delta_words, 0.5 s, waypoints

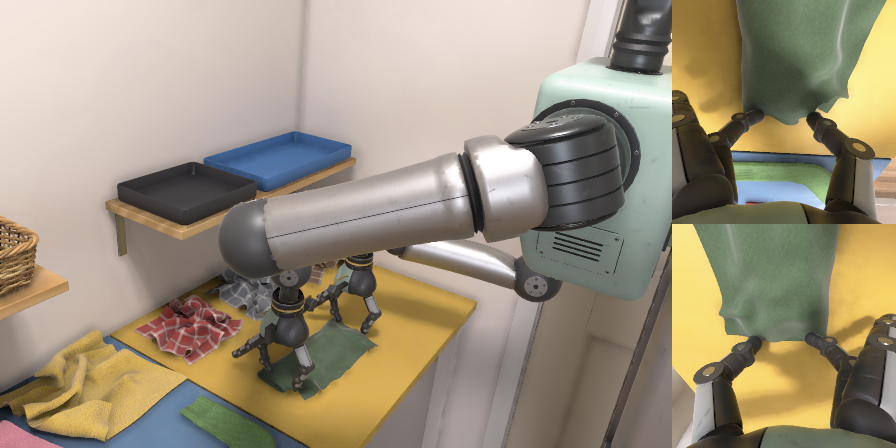R 92 718 1082, -1 100 1, -84 -2 55, 50, tips 0 -36 145, 23 100 132, 0 32 147, -23 102 130. L -47 718 888, -2 100 1, 82 3 -57, 49, tips 0 36 145, 23 -101 130, 0 -31 146, -23 -99 132. Base. Camera 1549, 3 41 91, 100 -8 0

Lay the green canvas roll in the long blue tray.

R left 1 down 14 near 1 tipaway 0 open 1t500500500i500503497m500502500r500501500 L right 1 down 15 away 1 tipaway 0 open 7t500501500i500499499m500494501r500497497 B500500500
